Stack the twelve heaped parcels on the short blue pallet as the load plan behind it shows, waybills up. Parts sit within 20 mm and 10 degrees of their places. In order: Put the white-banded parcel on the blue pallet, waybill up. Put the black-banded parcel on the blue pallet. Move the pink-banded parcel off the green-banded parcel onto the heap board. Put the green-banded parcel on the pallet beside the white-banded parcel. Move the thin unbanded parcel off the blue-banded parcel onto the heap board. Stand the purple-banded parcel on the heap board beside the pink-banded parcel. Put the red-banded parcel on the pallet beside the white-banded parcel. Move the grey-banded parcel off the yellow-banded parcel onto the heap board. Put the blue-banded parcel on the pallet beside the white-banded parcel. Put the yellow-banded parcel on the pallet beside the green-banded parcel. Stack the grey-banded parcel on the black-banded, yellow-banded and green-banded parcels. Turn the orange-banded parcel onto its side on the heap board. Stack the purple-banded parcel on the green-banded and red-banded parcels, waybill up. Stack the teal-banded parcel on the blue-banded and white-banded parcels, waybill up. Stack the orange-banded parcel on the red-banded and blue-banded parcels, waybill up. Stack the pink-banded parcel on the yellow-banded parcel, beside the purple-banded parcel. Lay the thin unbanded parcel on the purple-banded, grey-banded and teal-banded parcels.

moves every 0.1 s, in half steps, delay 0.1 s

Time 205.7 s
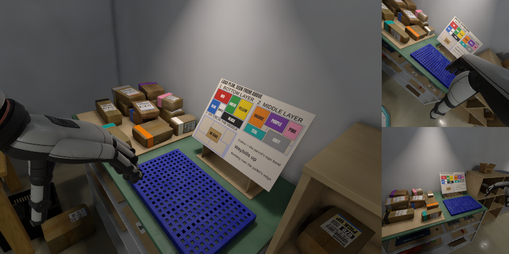C531 R451578323501600500565500576136t521485675i530648677m506649678r482650673l460647646e331511301

hold
Rt500498500i500503499m500501500
Rt500488495i500512494m500508495r500504498l500501499
Rt499477488i500526483m500514490r500509494l499508495
Rt502470480i500530476m500527481r500526481l498519485
Rt502474479i500524477m500524480r500530477l496529474
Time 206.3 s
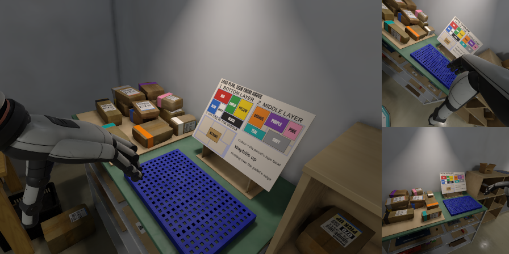C531 R451578323501600500565500576136t521467668i530666668m506660671r482656669l460650644e331511301

Rt499486487i500511488m500514486r500525478
Rt499491491i500505493m500509490r500511488
Rt499498496m500507494r500504494l499506493
Rl499505494
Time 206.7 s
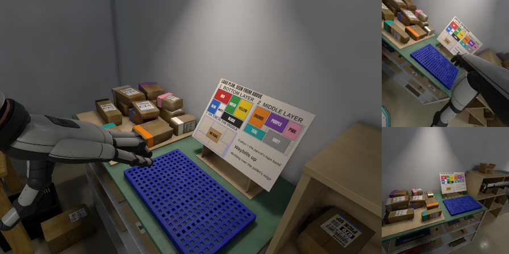C531 R452578323501600500565500576136t522448651i530683649m505682651r482685644l458672625e331511301

Rm500502498l499505494
Rl498505493 B503501500
B511505500
R499500502 B522511500
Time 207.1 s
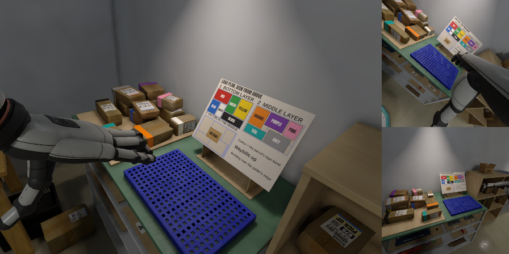C531 R452578324501600500565500576136t522447649i530684647m505685648r482686643l456677618e331511302

B533516500
Rl499503496 B543520500
B551523500
B555525500
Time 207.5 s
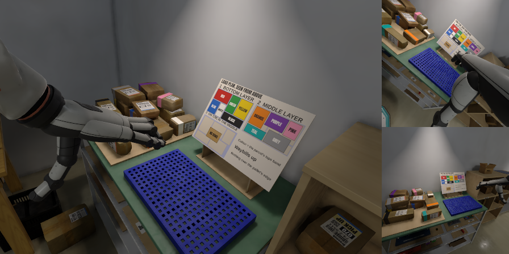C531 R456578340501600500565499576136t522447649i530684647m505685648r482686643l456678617e334511316

B558527500
B559527500
B556526500
B553525500
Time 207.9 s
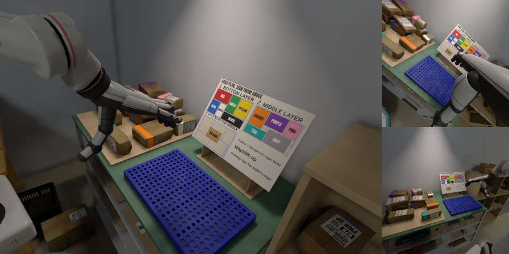C531 R463578367501600500565500576136t522447649i530684647m505685648r482686643l455680615e342511342

B547522500
B538518500
B529514500
B518508499
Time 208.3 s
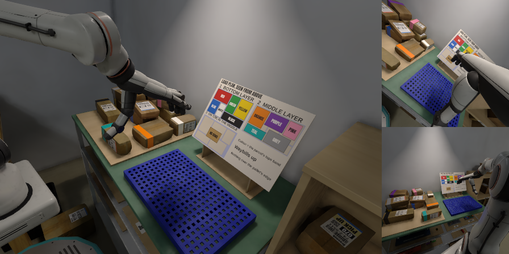C531 R469578388501600499565500576136t522447649i530684647m505685648r482686643l455680615e348511364

B508503500
hold
hold
hold
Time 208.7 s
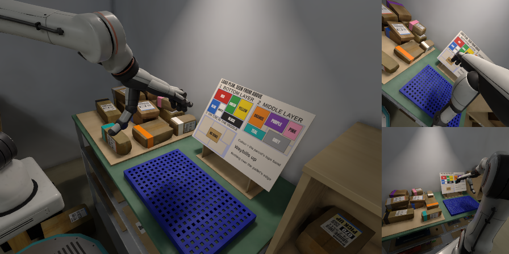C531 R470578390501600499565500576136t522447649i530684647m505685648r482686643l455680615e349511369

hold
R513496525501508503500t500503502i500497503m500497503r500497503l501497504
R528494551505518506500t500509506i500492509m500492509r500492509l503492510
R542492574506528508500t500511511i500488512m500488512r500489512l504490512
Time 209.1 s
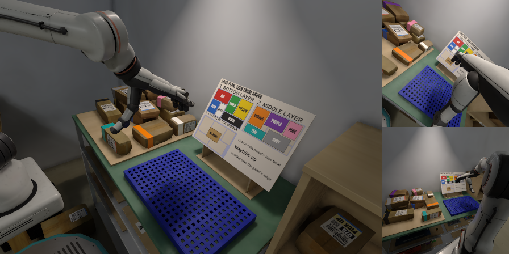C531 R472577394499600501568500573136t522449650i530683649m505683650r482684644l456678618e350511368

R546490586507534511500t500513512i500488512m500488512r500489512l503491510
R548488593510534509500t500511509i500488511m500487511r500488511l502490510
R545488590510534507500t500511506i500488510m500488510r500487510l501490509
R542488587513536506500t500507504i500487509m500487509r500487510l501490509
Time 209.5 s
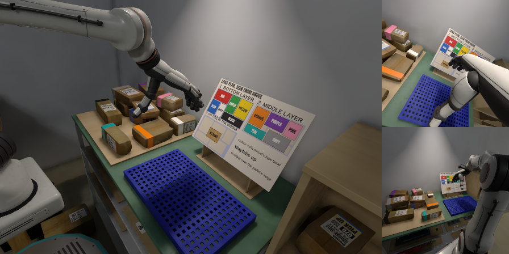C531 R481575412491599507583503555136t521464663i530668665m505668666r482669660l460665632e359511369

R539488588513536504500i500486508m500488508r500488508l500490508
R536488585513534504500t500502501i500487507m500488507r500488508l500489508
R534486584513536504500t500502501i500489506m500488505r500487505l500489508
R531488581514536502500t500504502i500491504m500488502r500487503l500490506
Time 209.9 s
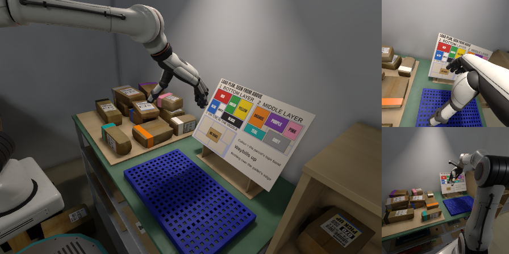C531 R490573431489598518595505532136t522471667i530651675m506652676r482653671l460651643e368512372

R527488580514536502500t500508505i500490502m500489501r500488501l501490506
R524488577515536500500t500510506i500491501m500488500r500488500l500491505
R521488578515536500500t500509505i500489500m500487500r500488500l500491504
R516488574515534500500t500511504i500488500m500488500r500488500l500490504
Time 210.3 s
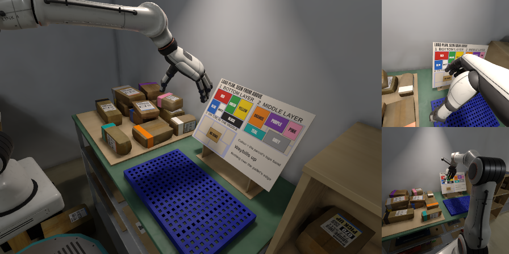C531 R496571449493595530600506505136t521480673i530638678m506636678r482637673l460638651e374513377

R514488574515534498500t500511503i500489500m500495500r500495500l500496502
R512488569515534498500t500509502i500496500m500496500r500496500l500499501
R507488569515536498500t500510501i500498500
R504490566516536497500t500513500
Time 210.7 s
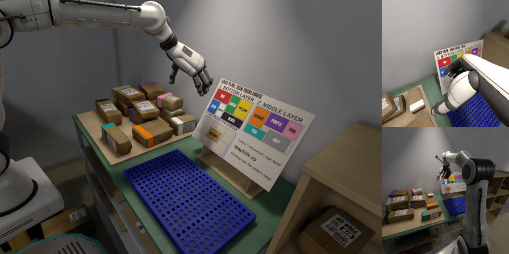C531 R500568466502591541598507480113t521492677i530627678m506627678r482628673l461630654e379515383

R502490566514534494500t500511500
R500488565514534494500t500499500i500499500m500499500
R497488564514536494500t500503501i500496500m500498500
R493494563514536494500t500501500i500501500m500500501
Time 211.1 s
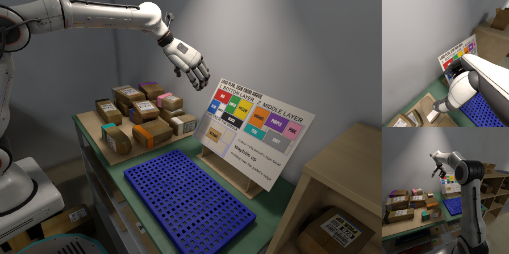C531 R501566481517586548589508456103t521501677i530626678m506626678r482627673l461628655e381518391

R491502562513534493500t500508500i500498500m500499500
R490528560513534493500t500512500i500496500m500498500
R487556555513532492500t500516500i500492500m500496499
R486584544509526492500t500498500i500502500m500501500
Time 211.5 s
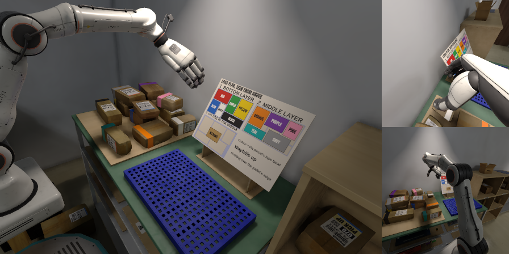C531 R500569494534580549575509435090t522512677i530622678m506624678r482627673l461628655e384522401

R488598532506520494500t500492499i500505500
R495604517506512495500
R496608505
R498608499502502501500
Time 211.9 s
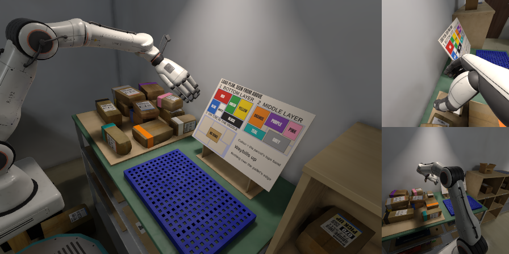C531 R499590501543576548566509426096t521507676i530625678m506625678r482627673l461628655e385527409

R496604499500502500500
R496590499500502500500
R498566499
R499536497
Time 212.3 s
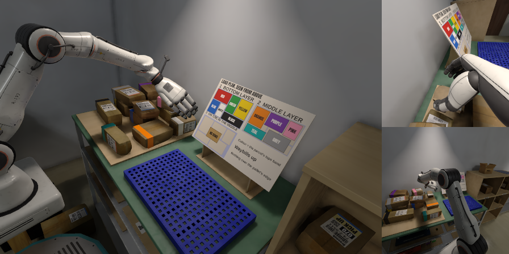C531 R499611502544576548566509425097t521507676i530625678m506625678r482627673l461628655e388530413

hold
hold
hold
hold
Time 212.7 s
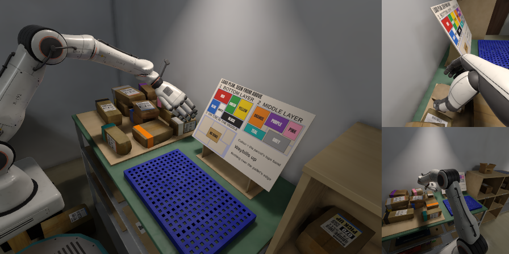C531 R498615501544576548566509425097t521507676i530625678m506625678r482627673l461628655e388531414

hold
R499498496
hold
R499496496
hold
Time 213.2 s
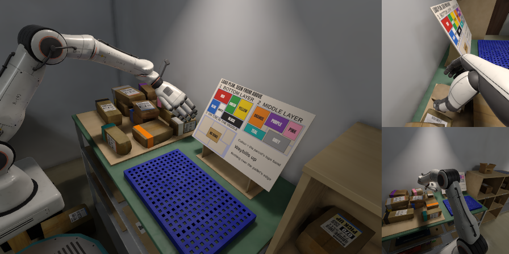C531 R499615501544576548566509425097t521507676i530625678m506625678r482627673l461628655e388531414

hold
hold
R501522503t500505500i500496500m500496500r500495500l500497500
R500548506t500507500i500498500m500499500
R501570504t500503500m500498500r500499500l499500500
